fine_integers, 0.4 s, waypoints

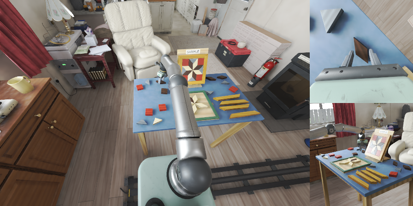R 790 2 29, 9 9 -99, 72 -69 0, 47. Base. Camera 8 142 689, 62 -6 -78, -10 -99 0
78981,206,2870,-28405,-12156,-1805,4749,0,0,0

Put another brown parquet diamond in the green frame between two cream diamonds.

79024,206,3339,-28409,-12151,-1815,3246,-2,-15,0
